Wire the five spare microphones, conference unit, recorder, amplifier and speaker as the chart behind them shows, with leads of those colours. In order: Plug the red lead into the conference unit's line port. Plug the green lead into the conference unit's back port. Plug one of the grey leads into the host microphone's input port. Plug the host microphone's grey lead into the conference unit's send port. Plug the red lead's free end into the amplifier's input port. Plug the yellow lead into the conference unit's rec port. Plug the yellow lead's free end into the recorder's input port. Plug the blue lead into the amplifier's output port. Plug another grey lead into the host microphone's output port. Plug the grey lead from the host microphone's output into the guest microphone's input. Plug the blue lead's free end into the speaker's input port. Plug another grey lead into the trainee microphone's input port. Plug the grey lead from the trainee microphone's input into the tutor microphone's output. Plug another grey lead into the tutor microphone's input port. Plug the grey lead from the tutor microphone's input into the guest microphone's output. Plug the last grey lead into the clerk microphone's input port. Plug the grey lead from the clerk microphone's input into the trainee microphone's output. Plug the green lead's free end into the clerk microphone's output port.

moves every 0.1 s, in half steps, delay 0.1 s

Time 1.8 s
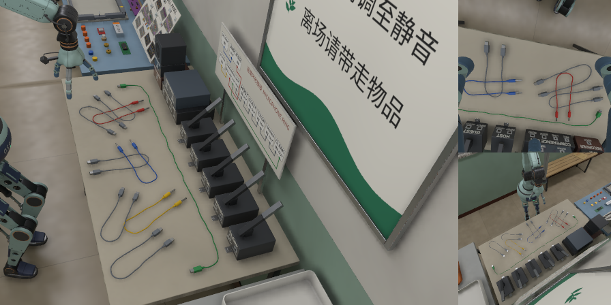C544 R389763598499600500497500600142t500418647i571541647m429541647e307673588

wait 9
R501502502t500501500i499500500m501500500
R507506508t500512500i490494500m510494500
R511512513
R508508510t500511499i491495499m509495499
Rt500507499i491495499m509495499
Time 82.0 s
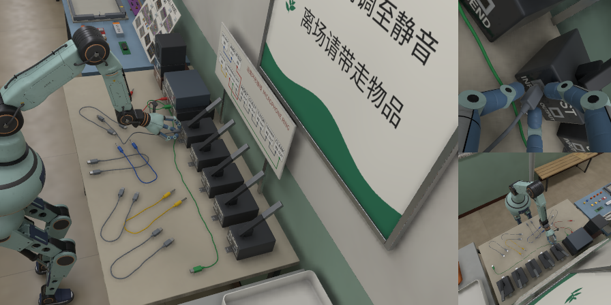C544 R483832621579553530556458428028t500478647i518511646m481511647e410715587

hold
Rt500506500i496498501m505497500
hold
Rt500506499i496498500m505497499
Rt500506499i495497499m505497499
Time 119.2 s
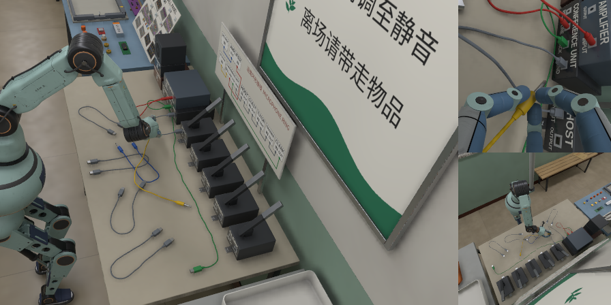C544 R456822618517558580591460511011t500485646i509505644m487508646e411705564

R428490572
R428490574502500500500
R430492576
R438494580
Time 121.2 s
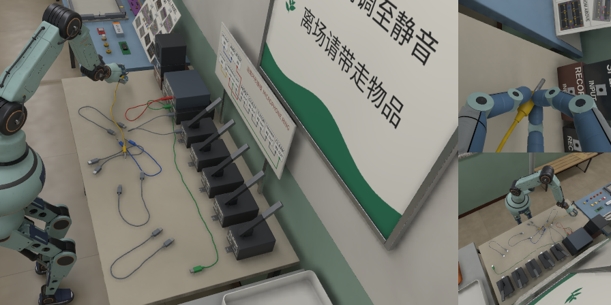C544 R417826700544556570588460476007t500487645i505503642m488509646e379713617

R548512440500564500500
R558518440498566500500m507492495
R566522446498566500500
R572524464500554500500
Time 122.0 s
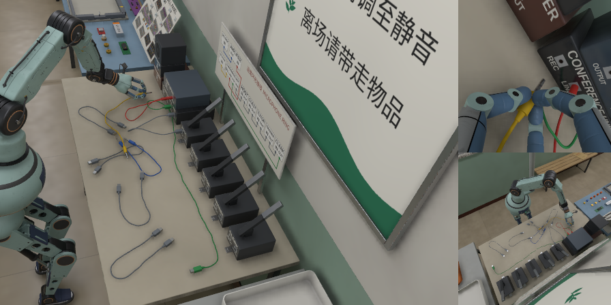C544 R442834684578556527554460426006t500487645i505503642m488509646e381724623

Rt500504498i501502501m503493497
hold
Rt500503499i502501502m503494498
Rt500502499i503501501m502496498
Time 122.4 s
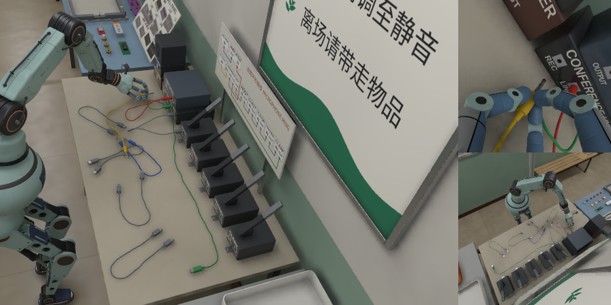C544 R443834684578556527554460426008t500487645i506504643m487508646e381724623

hold
hold
hold
hold
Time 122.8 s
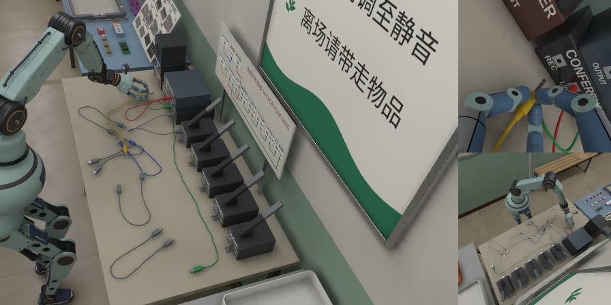C544 R443834684579556527554460426010t500486646i508505644m487508646e381724623

R508494504498498504500
R518490508496496506500
R522488508496496506500
R522488508498496506500
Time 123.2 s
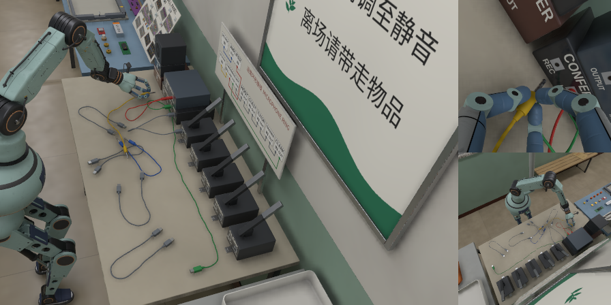C544 R445833685576559527556460428010t500486646i508505644m487508646e382724622

R528492510
R534498512
R530502510
R520498508
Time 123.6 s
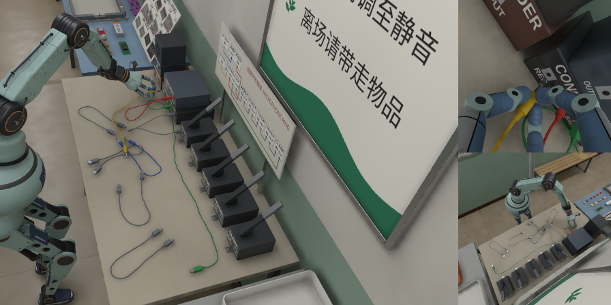C544 R452832688575560527558461429010t500486646i508505644m487508646e385725621

R516498506
R514500506
R514500506
R514500504
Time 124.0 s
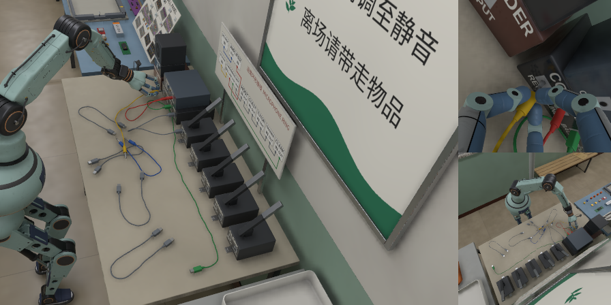C544 R455831689575560528558461429010t500486646i508505644m487508646e386726621

R508500502
hold
hold
Rt500502499m502498499
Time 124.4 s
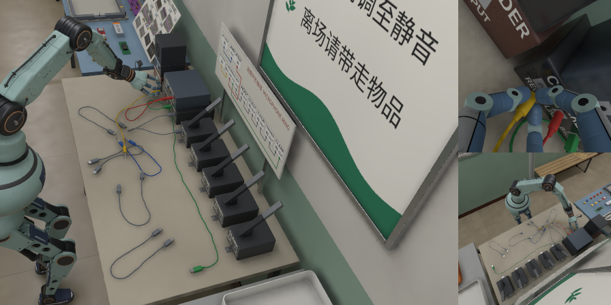C544 R456831689575560528558461429010t500486646i508505644m486508646e387726621

Rt500501500m501499500
Rt500499500i501501500m499501500
Rt500497500i503502500m497502500
Rt500495500i505503501m496502500
Rt500493501i509505502m494503500
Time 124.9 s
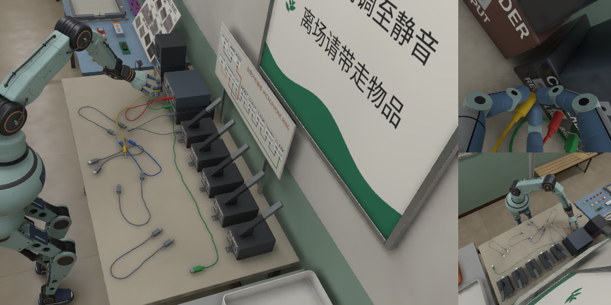C544 R456831689575560528558461429013t500485646i509505644m485509647e387726621

Rt500494501i508505502m496502500
Ri507504502
Rt500498500i504502501
hold
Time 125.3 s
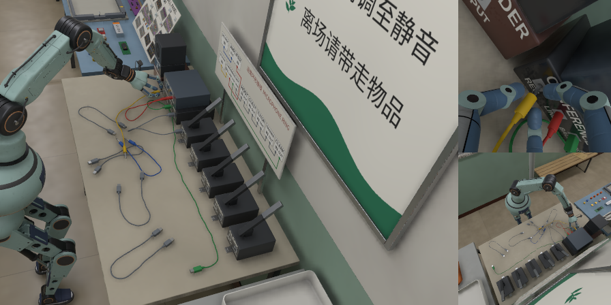C544 R456831689575560528558461429029t500477647i519511646m480512647e387726621

R498502500500500498500
R492510496502500488500
R482518492508500478500
R472516488510498472500
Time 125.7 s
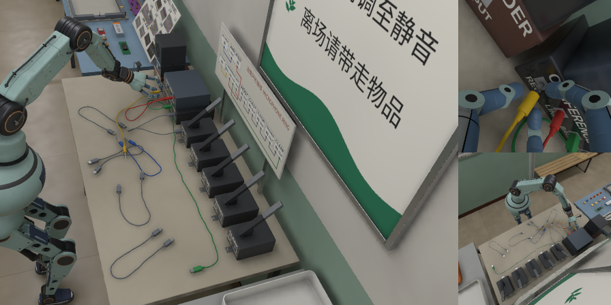C544 R454833689579553529555458428030t500477646i520511647m480512647e386729623

R466510486510498472500
R476504492508498482500
hold
hold
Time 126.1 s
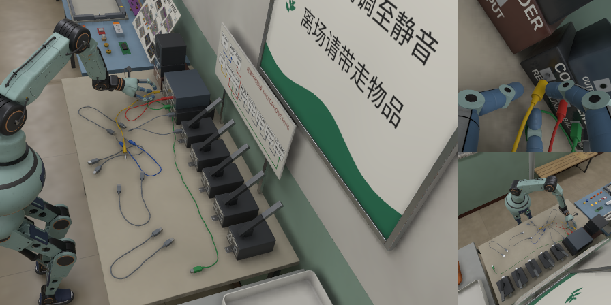C544 R450834687585541533550455426030t500477646i520511647m480512647e384732626

hold
R498496500t500504500i497498500m504498500
R496490500t500503499i496497498m504497498
Rt500504500i496498500m504498500
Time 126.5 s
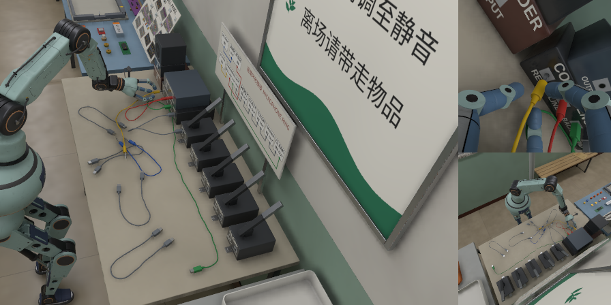C544 R450833687585540533550455426025t500479646i518510646m482510646e384731625

Rt500504500i496498500m504498500
R500500502
Rt500504500i496498500m504498500
R498500500t500504500i496498500m504498500
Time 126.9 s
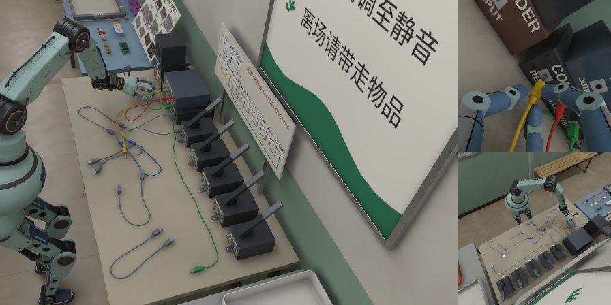C544 R449833687585541533550455426017t500484646i514508646m486508646e384731625

Rt500504500i496498500m504498500
R500500500t500504500i496498500m504497500
Rt500504500i496498500m504497500
Rt500504500i496498500m504497500
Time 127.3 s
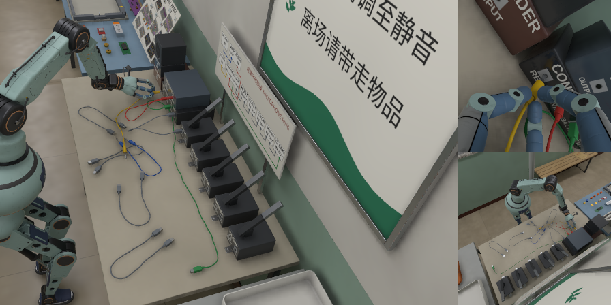C544 R449833687585541533550455426007t500489646i510506647m490506647e384731625

Rt500504500i496497500m501500500
Rt500501500i496497500
Rm502498499
Rt500506497i493496495m510493495
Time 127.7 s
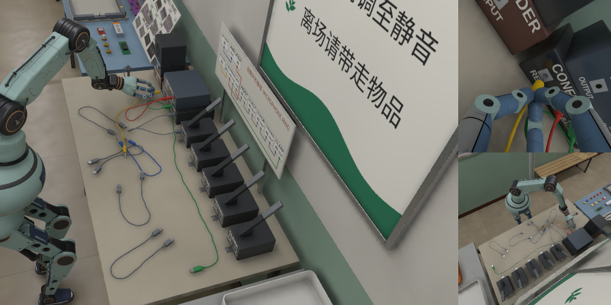C544 R449833687585541533550455426003t500490647i506503647m491506647e384731625

Rt500512494i487493490m516490490
Rt500513493i486492489m517490489
Rt500507496i493496495m510494494
R506500502t500505498i495497497m508495496
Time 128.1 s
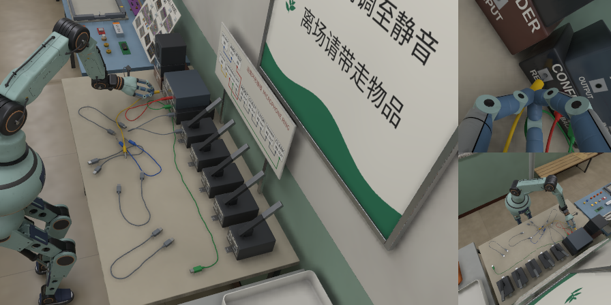C544 R449833687585541533550455426000t500493646i504503645m492504646e384731625

R510500504t500504498i496497497
R516500506m508496496
R524502510
R532502514
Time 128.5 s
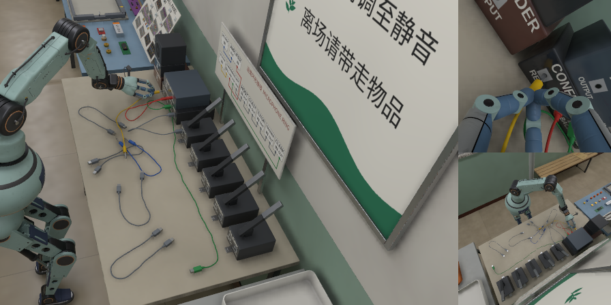C544 R450832687585541533550454426000t500492646i505503645m491503646e384731625

R540502516
R546502518
R548502520
R548502520
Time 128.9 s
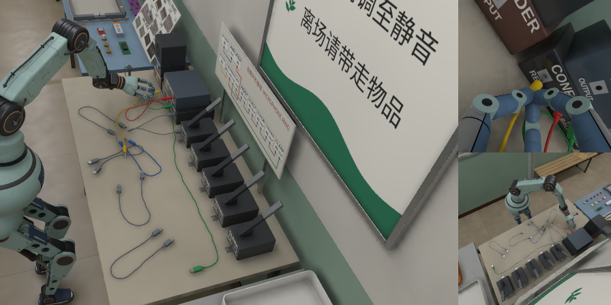C544 R450832687584543532551455427001t500491646i504503645m490503645e384731625

hold
hold
hold
R522506510i496498498
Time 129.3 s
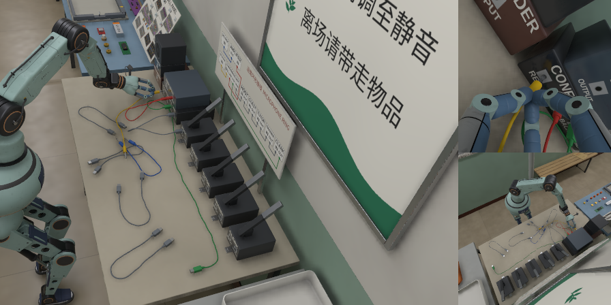C544 R450832687584543532551455427001t500489646i504502644m489502644e385731625

R502506502i497498498m510498498
R500506502t500502498i501501500m505501499
R504504502t500493500i510505502m495505501
Rt500487500i515508502m489509501
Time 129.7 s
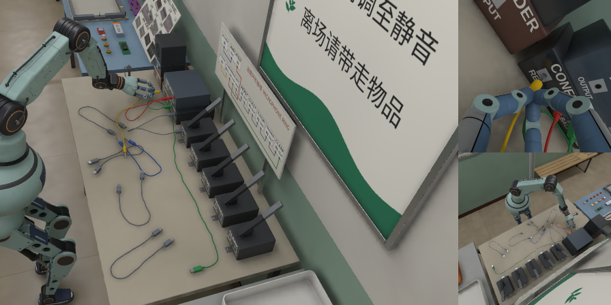C544 R450832687585541533550455426002t500490646i506504645m491503645e384731625

Rt500486501i514508502m488509502
hold
Rm496503500
Rt500499500i502501500m499501500
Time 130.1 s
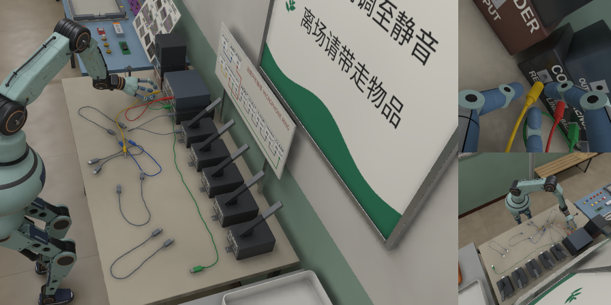C544 R450833687585541533550455426031t500476647i519511647m480512647e384731625

hold
R502504500t500501500
R504506502
R506506504
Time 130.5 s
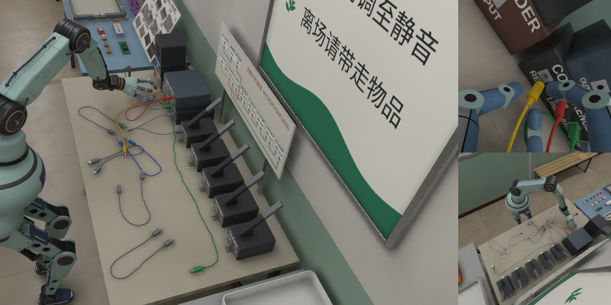C544 R451833687585540533550455426031t500477647i520512647m479512647e384732626

R508504504
R506502502
hold
hold
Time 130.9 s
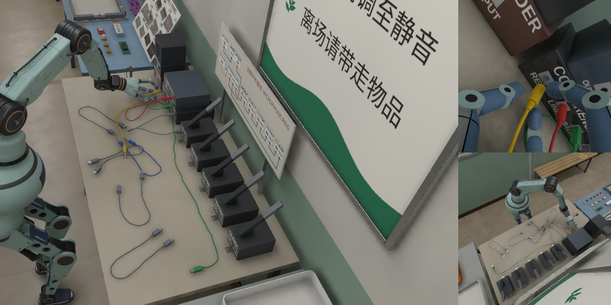C544 R452834688585541533550455426031t500477647i520512647m479512647e385733626

R492498496t500504500i496498500m504498500
R484496494t500504499i495497498m505497498
Rt500504500i496497500m504497500
R496500500t500505500i496497500m504497500
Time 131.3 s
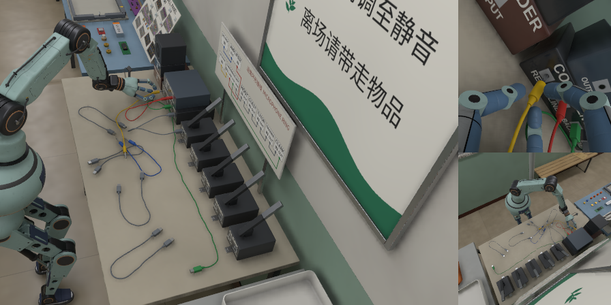C544 R450833687585541533550455426023t500480646i516510646m483510646e384732626

hold
Rt500504500i496498500m504498500
Rt500505500i495498500m505498500
Ri495498500m505498500
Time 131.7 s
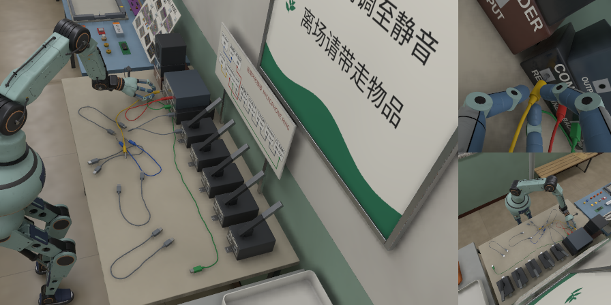C544 R450834687585541533550455426014t500486646i513507647m487507647e384732626

Rt500505500i495497500m505497500
Rt500505500i495497500m505497500
Rt500499500i495497500m500500499
R500500500t500503498i496497497m505496497
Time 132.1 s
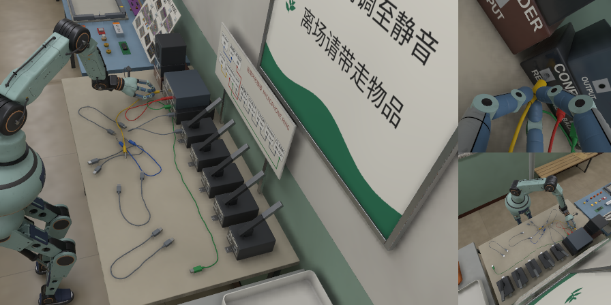C544 R449833687585540533550455426006t500489647i509505648m490507648e384732626

Rt500511495i487492492m514491492
Rt500513494i486492490m517490491
Ri488493493m515491492
Rt500509496i492495495m511493493
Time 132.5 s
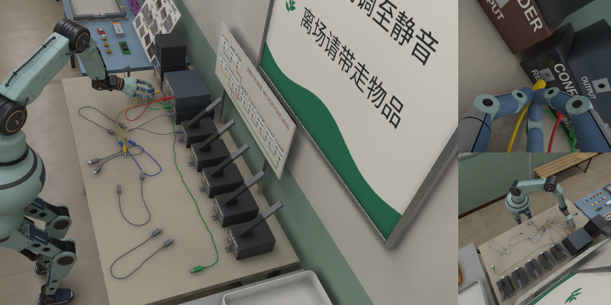C544 R449833687585540533550455426001t500491646i505503645m492506647e384732626

R504500502t500509495i491495494m512492492
R510498504t500510495i490494494m513491492
R516496506t500511494i489494493m515491491
R524498508t500512494i489493493m516490490
R530498512t500513493i488493492m518490489
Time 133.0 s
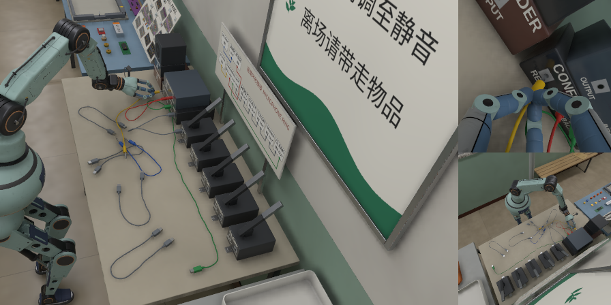C544 R450833687585541533550455426000t500491646i503502644m490505647e384732625

R536498514t500511494i491494494m517492490
R540498516t500507497i496497498m512495494
R544500516t500505498i498498499m511497496
R544500516
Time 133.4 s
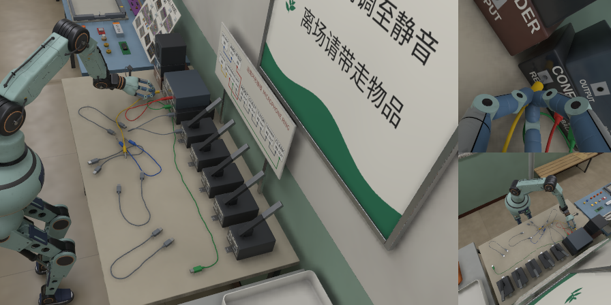C544 R451833688585542533551454427001t500491646i503502644m488503646e385732625

hold
hold
hold
R536500514
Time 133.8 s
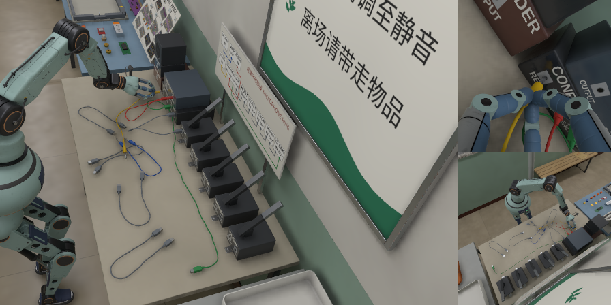C544 R451833688584543533551455427001t500490646i503503644m488503646e385732625

R528500510
R524500508
R522498506502502496500
R522496506
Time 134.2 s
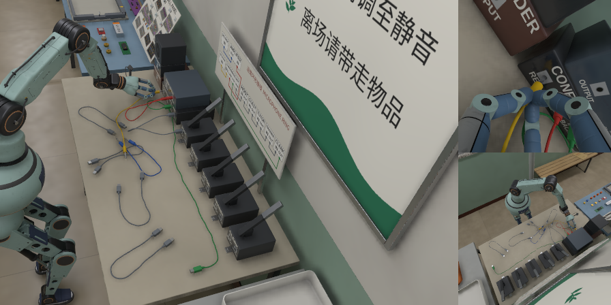C544 R451833687585542533551455427001t500490646i503502645m488503646e385731625

R524496504
R514500502
R512496502
R512498502
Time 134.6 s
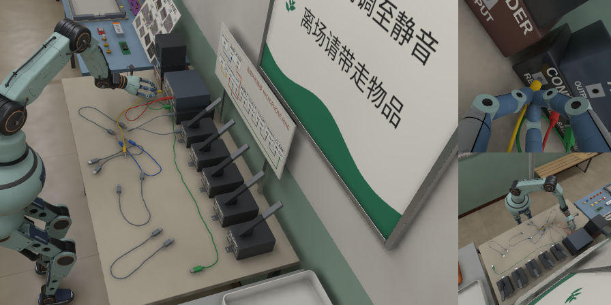C544 R453832687585541532550454426001t500490646i503503645m490504647e385731625

R512498502
hold
hold
R514500506
R518500508
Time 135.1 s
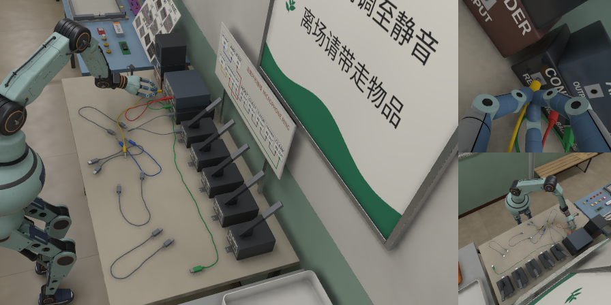C544 R453831687585541532550454426001t500490647i503503645m489504647e385731625

R522500508
R524502510
R520500508
R516498506
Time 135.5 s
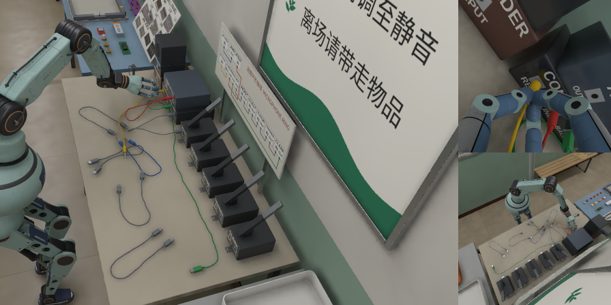C544 R455831688585541532550454426001t500490647i503503645m490504647e386732624

R516498506
hold
hold
R506500502t500504498i499499499m508497496
R496500498t500497499i506503501m501501498
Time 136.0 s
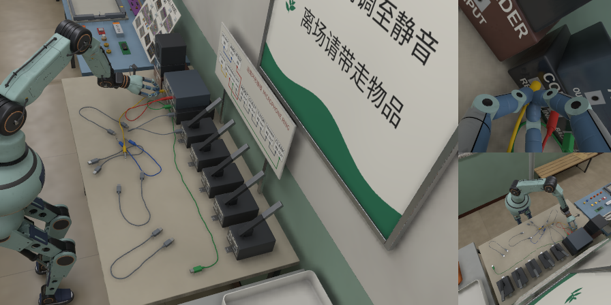C544 R455831689585541532550454426001t500490647i503503645m489504647e386732624

R490498496t500489500i514508502m493506499
R484494494t500487500i516509502m490507500
R478484490t500488501m489507501
R472476484500502500500t500494500
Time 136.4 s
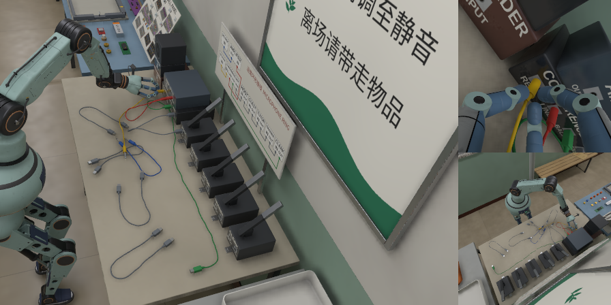C544 R454831688586541532550454426018t500481646i514508646m486508646e385731624

R462466462498514504500t500498500
R454462440498530508500
R458466420498544512500
R470478410498554514500
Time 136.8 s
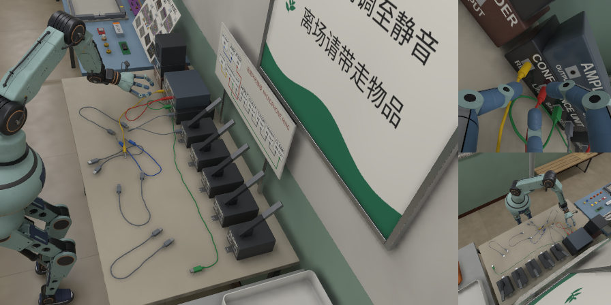C544 R444823677588544519540456420032t500476647i520512647m479512647e378719621

R480484408498558516500
R480484410500562516500
R480484410502564518500
R480484410504564518500
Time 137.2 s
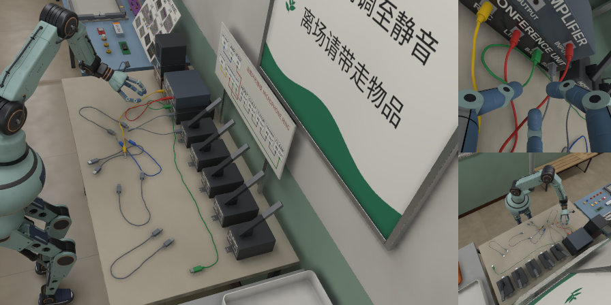C544 R439819656583554483508459409033t500476647i520512647m479512647e376713618

R482484408506562516500
R482484406506558514500
R484484410506550512500
R484486418506542510500
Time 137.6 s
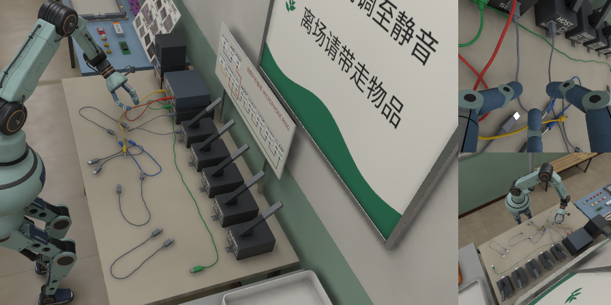C544 R434816635562563454473462412033t500476647i520512647m479512647e379707612

R488492440504530506500
R492496464502518504500
R496498482
hold
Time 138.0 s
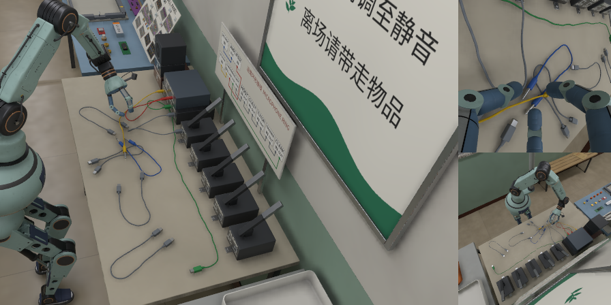C544 R431814624550567445458463417033t500476647i520512647m479512647e380703607

hold
hold
R496512496500510500500t500505500i496497500m505497500
R492526492500522500500
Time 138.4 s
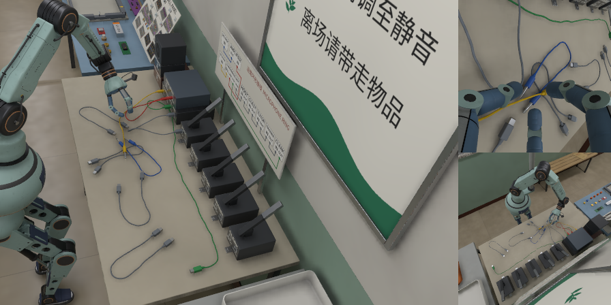C544 R431815623548567444456463418031t500476647i520512647m479512647e380704608

R488540490500536500500t500501499i498499499m502499499
R486552486500546500500t500505498i493496497m506496497
R486558484500544502500t500501500i499500500m501499500
R488558486500536502500
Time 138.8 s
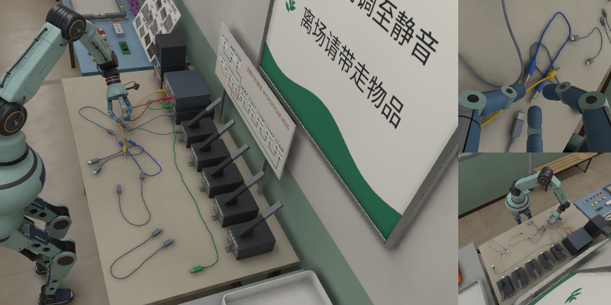C544 R427825620529567432433463435019t500482645i514508645m485509645e386715614

R492546492500520500500
R496532496
R498526498
R500526500
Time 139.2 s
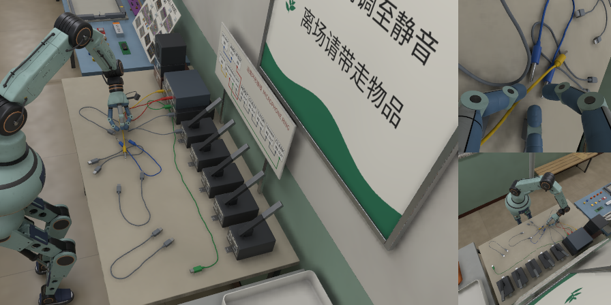C544 R426833619523566429428463442022t500481646i516510647m484509647e389720616

R500522502
R500516500
R500510500
R500506500t500505500i496497500m505497500
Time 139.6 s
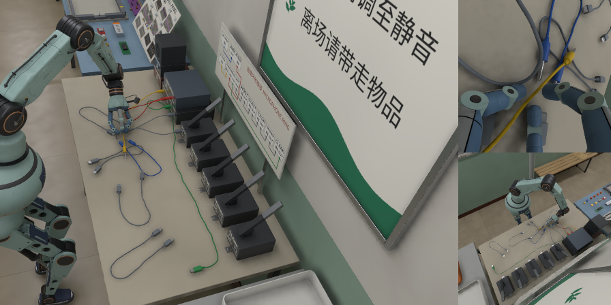C544 R426837619523567429428463442022t500481646i516510647m484509647e390724618

hold
Ri495497500m505497500
Rt500505500i495497500m505497500
Ri495497500m505497500
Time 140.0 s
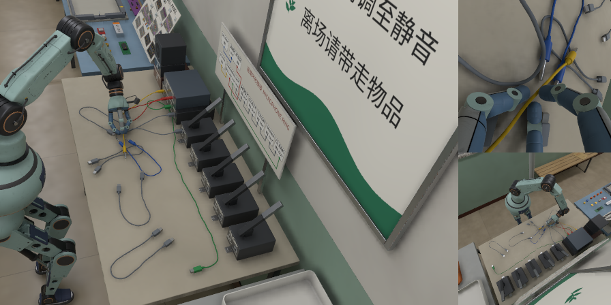C544 R426838619523567429428463441011t500486646i511507647m489506647e390724618

Rt500505500i495497499m505497499
Rt500505500i494497499m506497499
Rt500505500i494497499m505497500
Rt500505500i494496499m505497500
